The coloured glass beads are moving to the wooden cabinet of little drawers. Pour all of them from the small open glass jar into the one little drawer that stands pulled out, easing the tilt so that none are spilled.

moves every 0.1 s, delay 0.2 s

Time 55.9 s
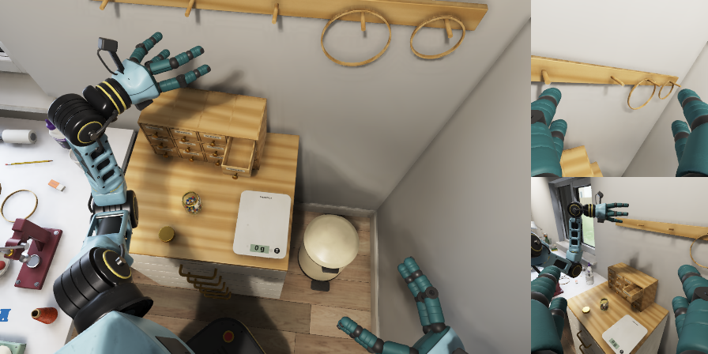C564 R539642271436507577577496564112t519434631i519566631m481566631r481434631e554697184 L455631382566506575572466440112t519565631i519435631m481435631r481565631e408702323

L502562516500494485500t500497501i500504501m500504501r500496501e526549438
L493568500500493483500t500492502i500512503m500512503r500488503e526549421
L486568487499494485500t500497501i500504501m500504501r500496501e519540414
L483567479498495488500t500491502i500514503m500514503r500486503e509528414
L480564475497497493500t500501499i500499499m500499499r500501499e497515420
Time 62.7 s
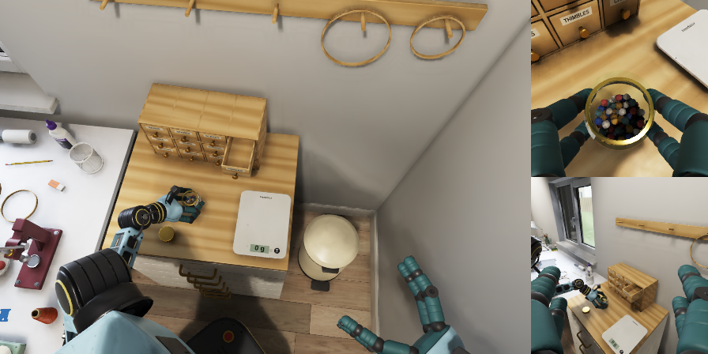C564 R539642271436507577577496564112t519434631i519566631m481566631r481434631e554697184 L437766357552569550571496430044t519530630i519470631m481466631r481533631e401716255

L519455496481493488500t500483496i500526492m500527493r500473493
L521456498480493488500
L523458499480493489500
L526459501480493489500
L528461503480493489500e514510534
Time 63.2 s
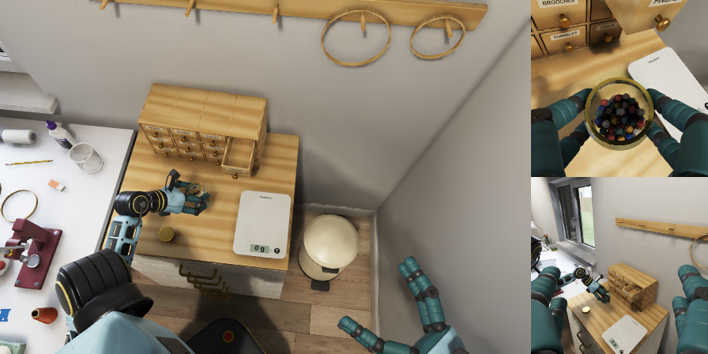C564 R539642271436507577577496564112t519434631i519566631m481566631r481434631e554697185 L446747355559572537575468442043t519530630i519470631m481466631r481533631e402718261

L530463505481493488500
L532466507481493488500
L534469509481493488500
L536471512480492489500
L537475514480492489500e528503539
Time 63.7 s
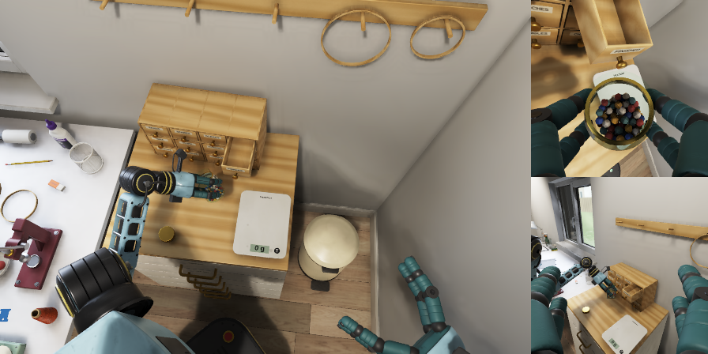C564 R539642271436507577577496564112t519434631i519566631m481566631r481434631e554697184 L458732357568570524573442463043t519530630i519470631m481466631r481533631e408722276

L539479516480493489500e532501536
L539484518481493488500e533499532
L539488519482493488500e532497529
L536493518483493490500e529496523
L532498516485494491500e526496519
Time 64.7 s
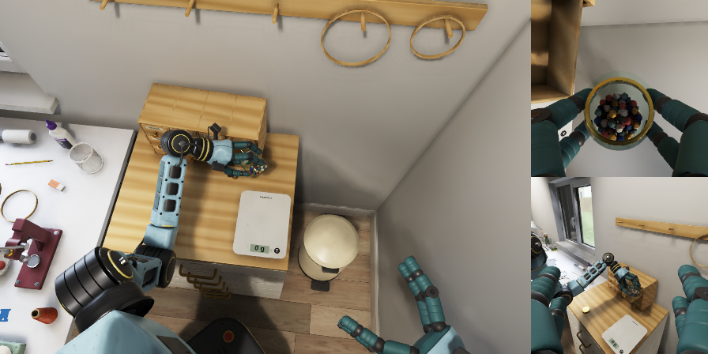C564 R539642271436507577577496564112t519434631i519566631m481566631r481434631e554697184 L487723370583555506555417510043t519530630i519470631m481466631r481533631e428721297

hold
hold
hold
hold
hold
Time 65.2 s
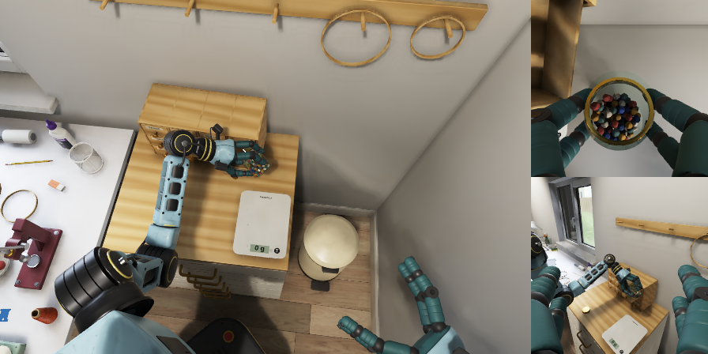C564 R539642271436507577577496564112t519434631i519566631m481566631r481434631e554697184 L487724371583555506554417511043t519530630i519470631m481466631r481533631e428721297

hold
hold
hold
hold
hold
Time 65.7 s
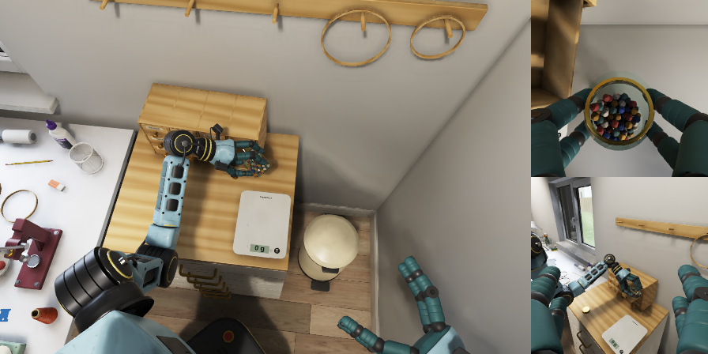C564 R539642271436507577577496564112t519434631i519566631m481566631r481434631e554697184 L487724371583555506554417511043t519530630i519470631m481466631r481533631e428721297

hold
hold
hold
hold
hold
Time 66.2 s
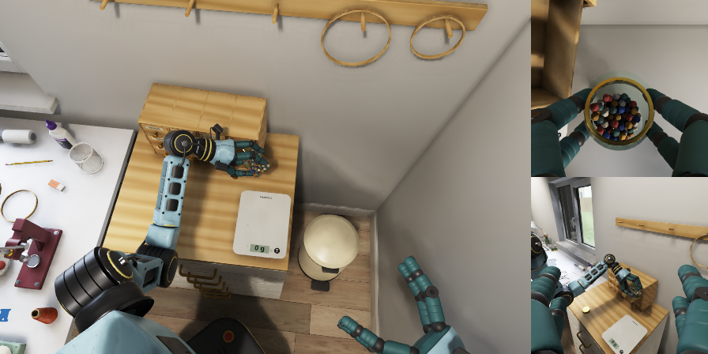C564 R539642271436507577577496564112t519434631i519566631m481566631r481434631e554697184 L487724371583555506554417511043t519530630i519470631m481466631r481533631e428721297

hold
hold
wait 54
L499498500496499497500
L499497500492498494500
L499496501487497491500
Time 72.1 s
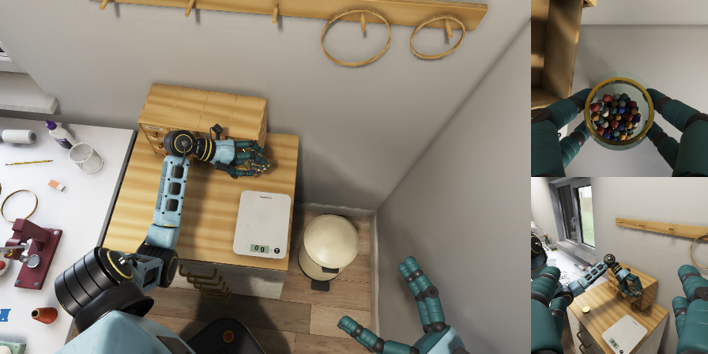C564 R539642271436507577577496564112t519434631i519566631m481566631r481434631e554697184 L487724371583555506554416511043t519530630i519470631m481466631r481533631e428721297

L498496502484496489500
L498495503482495488500e512497504
L498495504482495487500
L498497504483496488500
L497499504485496489500
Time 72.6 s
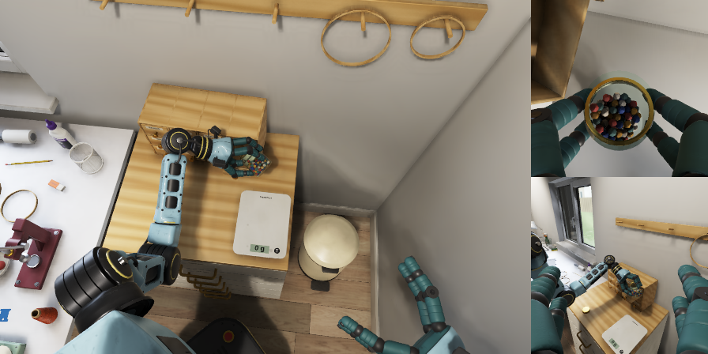C564 R539642271436507577577496564112t519434631i519566631m481566631r481434631e554697184 L487722372590543501541414531043t519530630i519470631m481466631r481533631e432720298

L497500503487497491500
L497500503490497493500
L498499502491498494500
L498499502493498495500
L498499501493498495500
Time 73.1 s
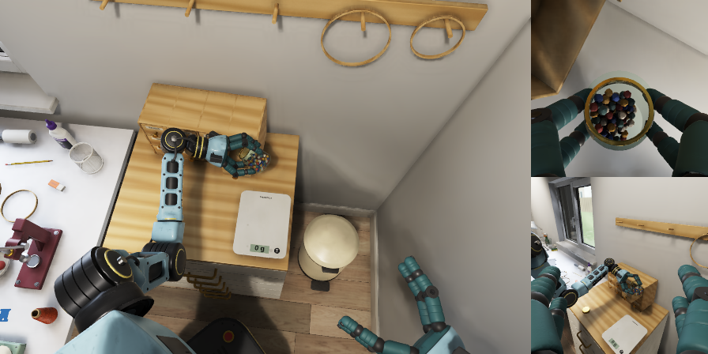C564 R539642271436507577577496564112t519434631i519566631m481566631r481434631e554697184 L486722374596529498526417549043t519529630i519470631m481466631r481533631e434719299

L498499501493498495500
L497499501493498495500
L498498501493498495500e506498502
L498498501494498495500
L498498501493498495500
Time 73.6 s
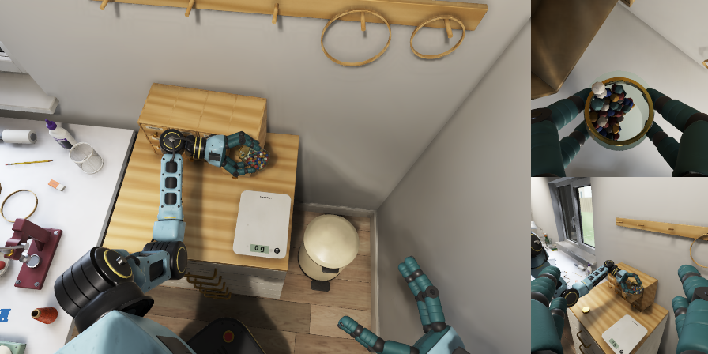C564 R539642271436507577577496564112t519434631i519566631m481566631r481434631e554697184 L486722375598522498519421559043t519529630i519470631m481466631r481533631e435719300

L498498501493499496500
L498498502493499496500
L498497502493498495500
L497497502493498495500
L498497502493498495500
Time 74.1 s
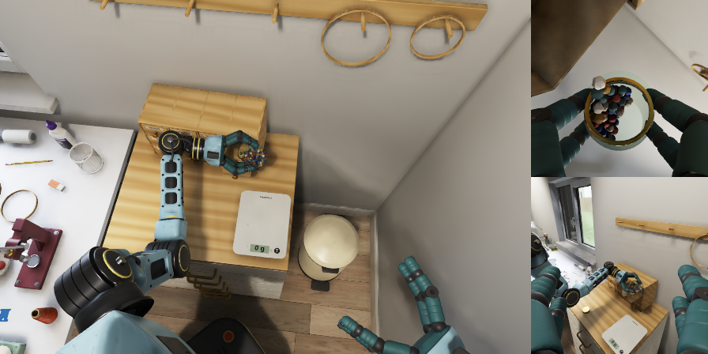C564 R539642271436507577577496564112t519434631i519566631m481566631r481434631e554697184 L485721376599515498512426567043t519529630i519470631m481466631r481533631e436718300

L498497501494498495500
L498497501493498495500
L498496501493498495500
L498496502493498495500
L498495502493499495500
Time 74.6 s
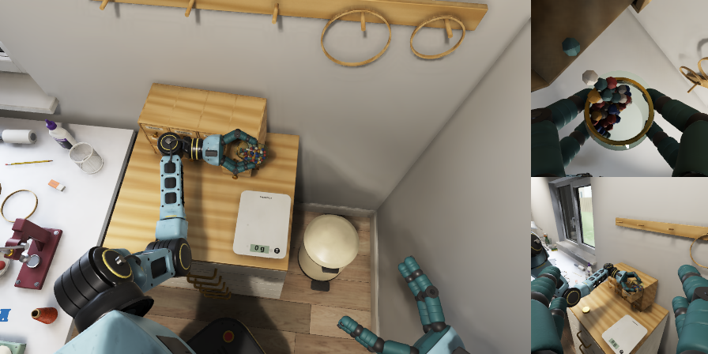C564 R539642271436507577577496564112t519434631i519566631m481566631r481434631e554697184 L484720377600508500505433574043t519529630i519470631m481466631r481533631e437718300

L498496501493499495500
L497495501493498495500e506498502
L497494502493498495500e507498501
L497493502493498495500
L497494502493498495500
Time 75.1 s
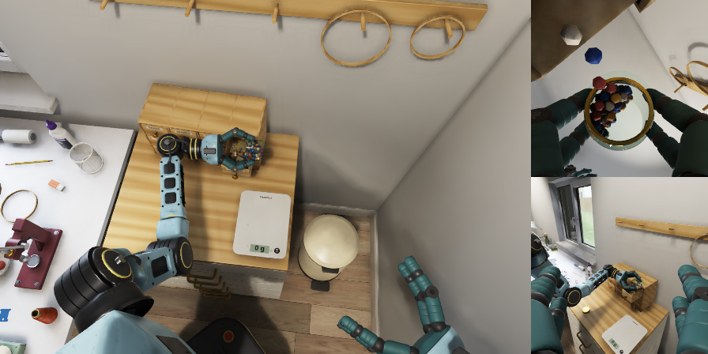C564 R539642271436507577577496564112t519434631i519566631m481566631r481434631e554697184 L484719378600501502499440580043t519529630i519470631m481466631r481533631e438718301

L497494502493498495500
L497493502492498494500
L497493502492498494500
L496492503492498494500
L496491503492498494500
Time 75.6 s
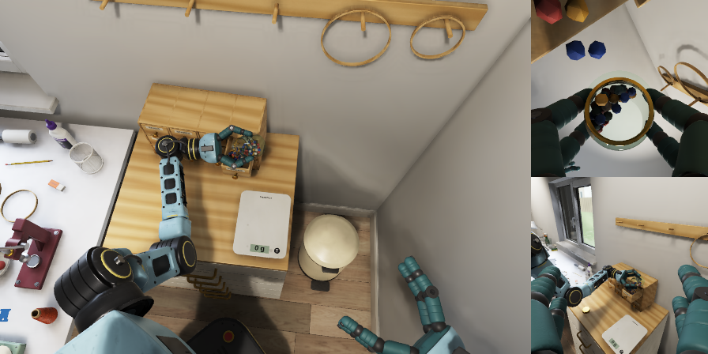C564 R539642271436507577577496564112t519434631i519566631m481566631r481434631e554697184 L483716380600493505492450586043t519529630i519470631m481466631r481533631e440717301

L496491503491498494500
L496490503491498493500
L495490503490497493500
L495490503490497492500
L495491502490497493500e508499498
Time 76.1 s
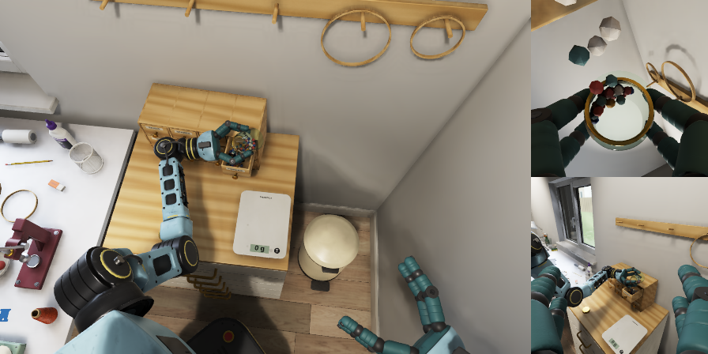C564 R539642271436507577577496564112t519434631i519566631m481566631r481434631e554697184 L481712382598485510485463592043t519530630i519470631m481466631r481533631e441717301

L495492502491498494500e508498499
L497494501494499496500
hold
L499498499
hold
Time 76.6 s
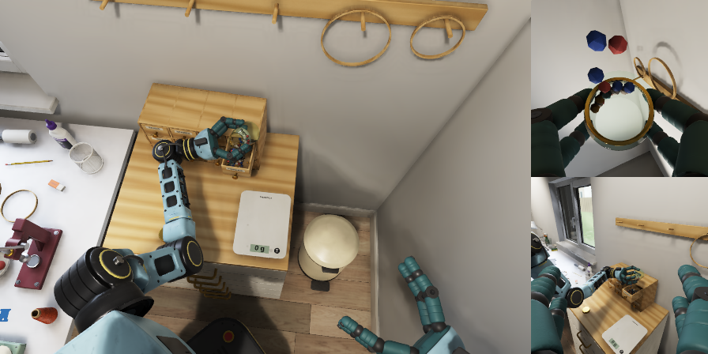C564 R539642271436507577577496564112t519434631i519566631m481566631r481434631e554697184 L479709383596478515479476595043t519530630i519470631m481466631r481533631e444716300

hold
hold
hold
L500499498
hold
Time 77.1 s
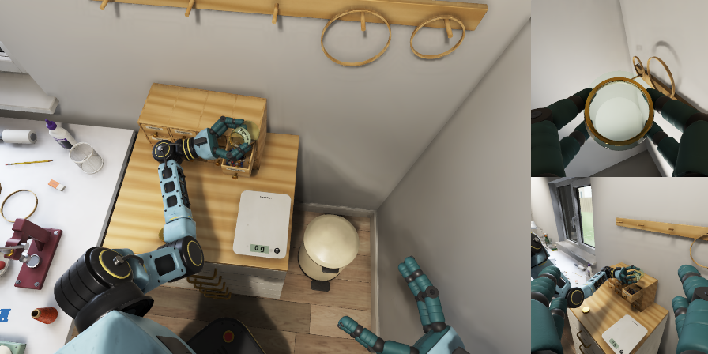C564 R539642271436507577577496564112t519434631i519566631m481566631r481434631e554697184 L479709383596478515479477595043t519530630i519470631m481466631r481533631e444716300

hold
hold
hold
L499497495504501502500
L499495490508502505500
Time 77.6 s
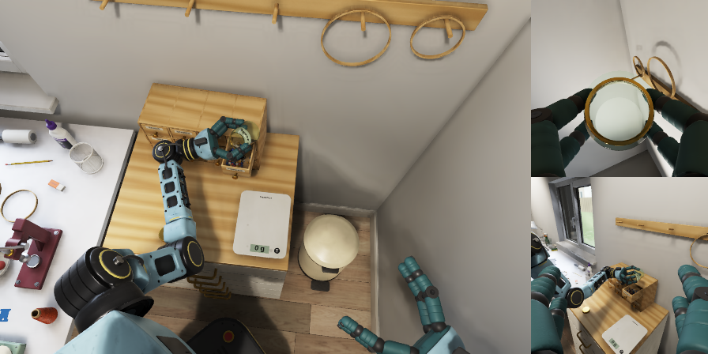C564 R539642271436507577577496564112t519434631i519566631m481566631r481434631e554697184 L479709383596478515479476595043t519530630i519470631m481466631r481533631e444717300

L497495484514503508500
L495496480517504509500e487506494
L492499478520505510500e479508493
L489502478520506511500e471509493
L488506480521506512500e467508494
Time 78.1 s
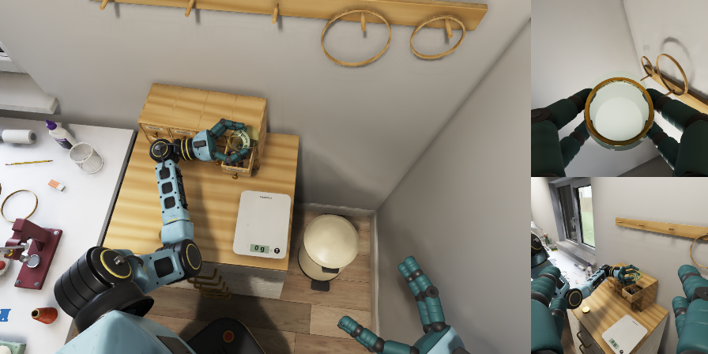C564 R539642271436507577577496564112t519434631i519566631m481566631r481434631e554697184 L479708378598485509485461591043t519529630i519470631m481466631r481533631e440718297

L486509482521506512500e469506495
L486511484521506512500e467504495
L485513485521506511500e468503496
L485514486521506511500
L484515488521505511500e471500496
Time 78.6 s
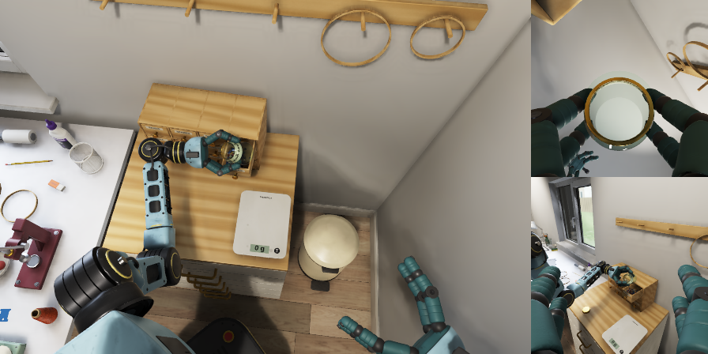C564 R539642271436507577577496564112t519434631i519566631m481566631r481434631e554697184 L474712370600502499502434575043t519529630i519470631m481466631r481533631e426721295

L484515489521505512500e470499495
L485515490521505512500e472498495
L485516490520506512500
L485516491520506512500
L485517491520506512500
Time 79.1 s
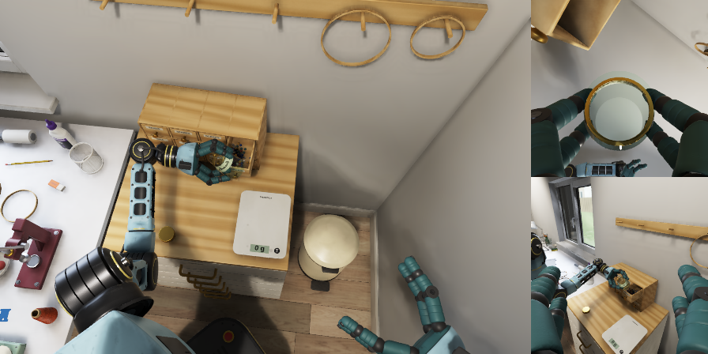C564 R539642271436507577577496564112t519434631i519566631m481566631r481434631e554697184 L467719365598520495520416551043t519529630i519470631m481466631r481533631e415721292

L485517492521505512500
L485518492521505512500
L485517492521505512500
L485517493521506512500e489500489
L486518493520506512500
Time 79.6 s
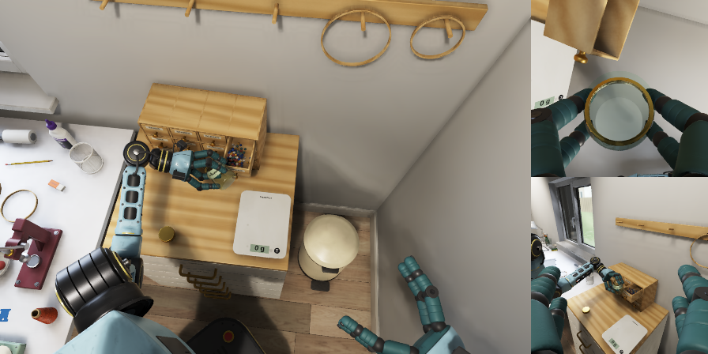C564 R539642271436507577577496564112t519434631i519566631m481566631r481434631e554697184 L461727362592539496538411523043t519529630i519470631m481466631r481533631e408720288

L486518494520506511500
L486519494520505511500
L486518495521505511500
L486519494521505512500
L486519495521505512500
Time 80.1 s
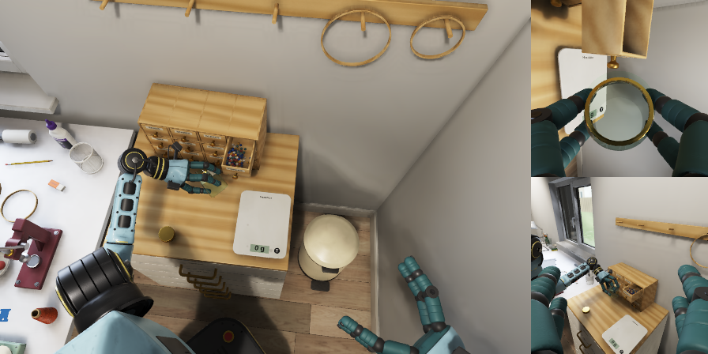C564 R539642271436507577577496564112t519434631i519566631m481566631r481434631e554697184 L455736360584554503554416493043t519529630i519470631m481466631r481533631e403720282

L487519495521505512500e494498480
L487519496521505512500e495498479
L487519496521505512500e496498478
L487520496521505512500e495497477
L487520496521505512500e496497477
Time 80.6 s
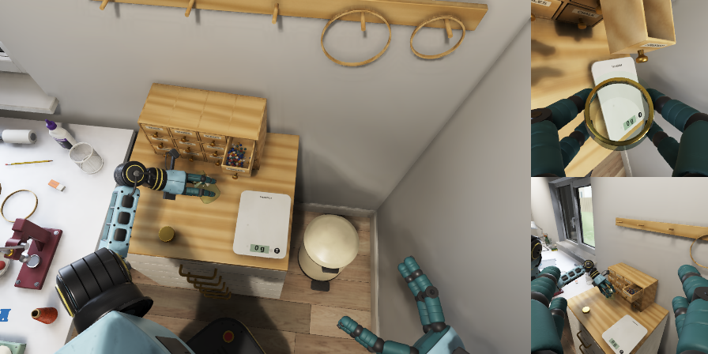C564 R539642271436507577577496564112t519434631i519566631m481566631r481434631e554697184 L450744358574566515566434465043t519529630i519470631m481466631r481533631e400719274

L487520496521505512500e497496477
L487520497520505512500e498496477
L487521497520505512500e499496477
L488521497521506512500e500496477
L488522498521506512500
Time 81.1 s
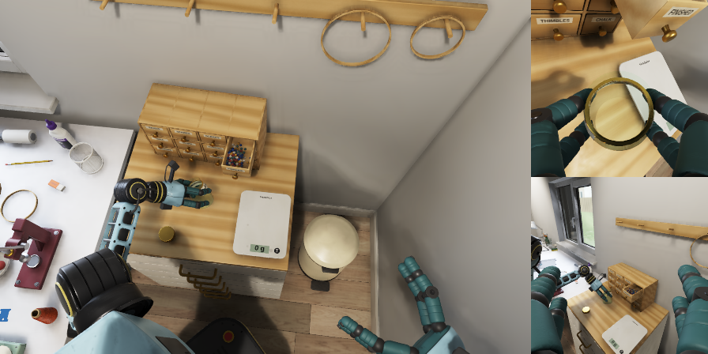C564 R539642271436507577577496564112t519434631i519566631m481566631r481434631e554697184 L444753358563571531572460444043t519529630i519470631m481466631r481533631e399718264

L488523498521505512500
L486528499519505511500
L484533500517504510500
L485533502512503507500
L487530503e502501502
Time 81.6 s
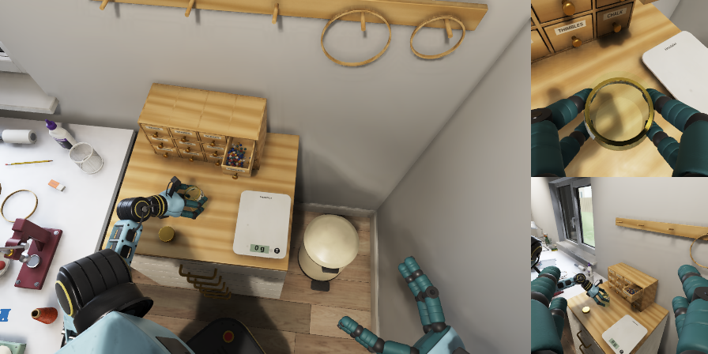C564 R539642271436507577577496564112t519434631i519566631m481566631r481434631e554697184 L439764358554570547571491430043t519529630i519470631m481466631r481533631e399716256

L491523503
L494517503
L496510501
hold
hold
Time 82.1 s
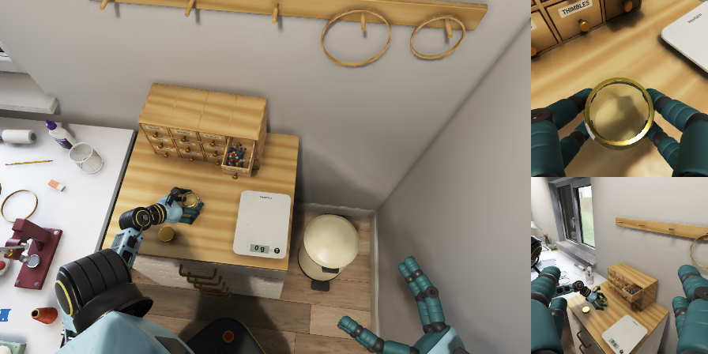C564 R539642271436507577577496564112t519434631i519566631m481566631r481434631e554697184 L435775359552568551570500429043t519529630i519470631m481466631r481533631e399716258

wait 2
Lt500488497i500520495m500521496r500479495
Lt500496499i500507499m500507499r500493499
Lt500501500i500499500m500499500r500501500
Lt500503500i500497500m500497500r500503500
Lt500505500i500496500m500495500r500505500
Lt500514500i500487500m500488500r500512500
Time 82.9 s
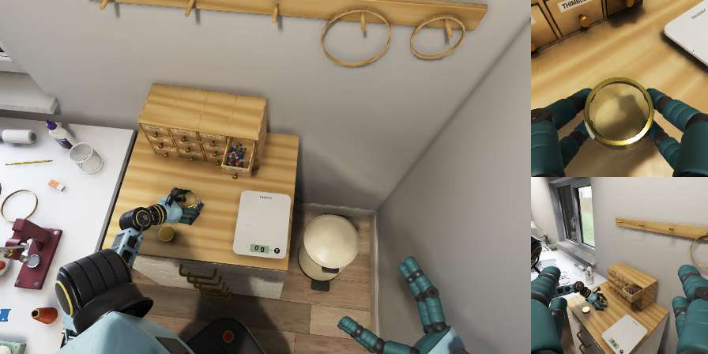C564 R539642271436507577577496564112t519434631i519566631m481566631r481434631e554697184 L434775359552568551570500429047t519531630i519468631m481464631r481534631e399716258

Lt499513500m500491500r500510500
Lt499507500i500492500m500496500r500505500
hold
hold
L499498499t500505500i500494500m500495500r500505500
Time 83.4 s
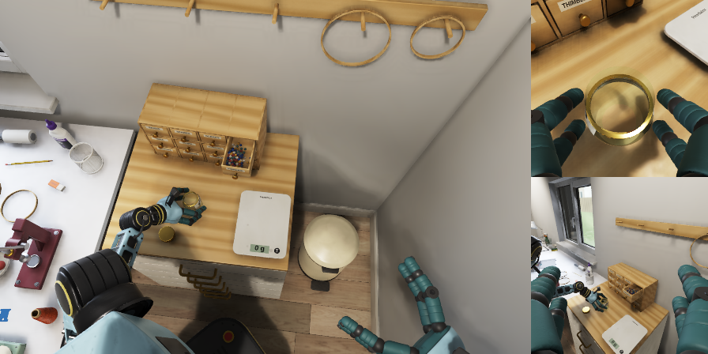C564 R539642271436507577577496564112t519434631i519566631m481566631r481434631e554697184 L434775359552568551570500429072t518544631i519456631m481455631r481544631e399716258

L495494496t500507500i500493500m500493500r500507500
L491488491t500504500i500495500m500495500r500505500
L484481485t500507500i500493500m500493500r500507500
L480474480t500505500
L476469476t500508500i500492500m500492500r500508500e488483473
L474466474t500504500i500495500m500495500e489481471
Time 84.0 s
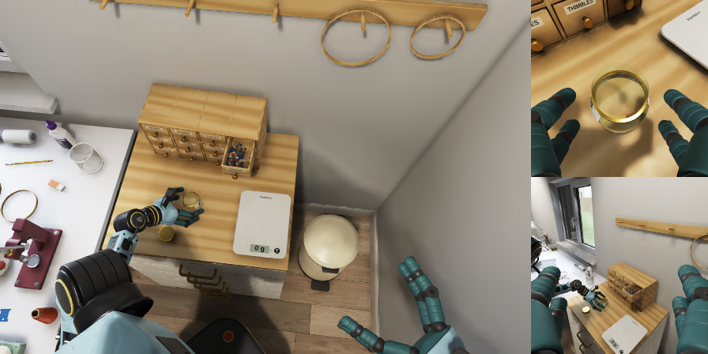C564 R539642271436507577577496564112t519434631i519566631m481566631r481434631e554697184 L430770355552569551570500429091t518554631i519447631m481447631r481553631e396713253

L473466474t500507500i500492500m500493500r500508500
L475467476m500495500
L478472479t500507500i500493500m500493500r500507500
L483479484
L489487490
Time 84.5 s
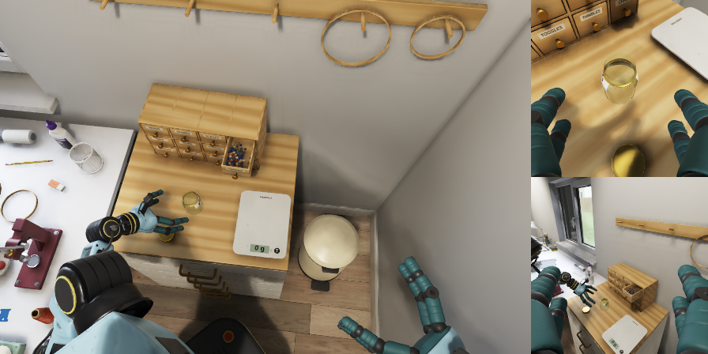C564 R539642271436507577577496564112t519434631i519566631m481566631r481434631e554697185 L420756345551569551570500429111t518564631i519437631m481437631r481563631e392705242

hold
hold
hold
hold
hold
hold
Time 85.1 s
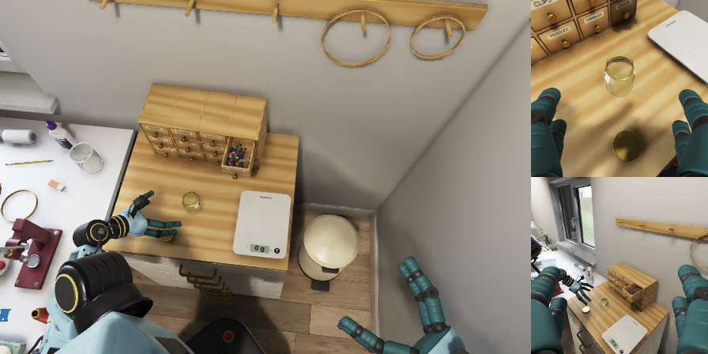C564 R539642271436507577577496564112t519434631i519566631m481566631r481434631e554697185 L418753343552568551570500429112t518566631i519434631m481434631r481566631e391702239

L500501500
hold
hold
hold
hold
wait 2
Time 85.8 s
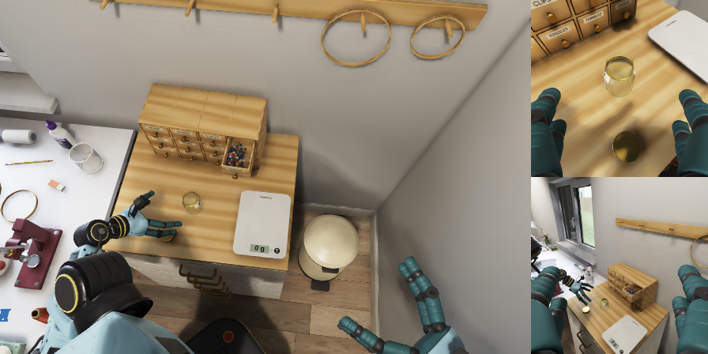C564 R539642271436507577577496564112t519434631i519566631m481566631r481434631e554697185 L418753343552568551570500429112t518566631i519434631m481434631r481566631e391702239

hold
hold
hold
hold
hold
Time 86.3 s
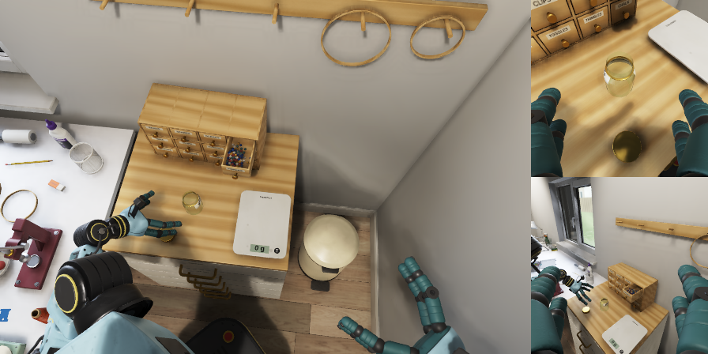C564 R539642271436507577577496564112t519434631i519566631m481566631r481434631e554697185 L418753343552568551570500429112t518566631i519434631m481434631r481566631e391702239

done
